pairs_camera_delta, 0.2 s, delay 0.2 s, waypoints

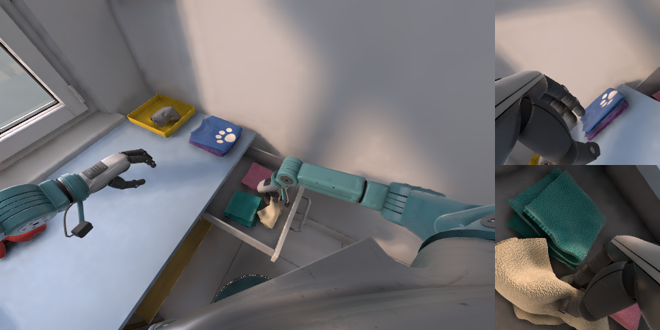R 98 138 725, 32 62 71, -85 -14 51, 6, tips 16 31 126, 22 51 126, 4 52 126. L -284 22 499, 26 15 95, -46 89 -2, 39, tips 15 -20 124, 21 -74 125, 4 -74 126. Base. Head -20 54. Camera 1293, 0 -58 -81

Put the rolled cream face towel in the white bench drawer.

R: position x=-30 y=-4 z=+3 rotation rx=+0.0 ry=-1.8 rz=-2.6 grip=-6 thumb thumb_x=+1 thumb_y=+18 thumb_z=-5 index index_x=-2 index_y=-11 index_z=-4 middle middle_x=+0 middle_y=-5 middle_z=-2 | L: position x=+0 y=+0 z=+0 rotation rx=-0.1 ry=+0.0 rz=-0.2 grip=+1 thumb thumb_x=+0 thumb_y=+0 thumb_z=+0 index index_x=+1 index_y=+0 index_z=+0 middle middle_x=+0 middle_y=+0 middle_z=+0 | base forward=+0 left=+0 turn_left=-3.1 | head pan=+0.5 tilt=-0.3
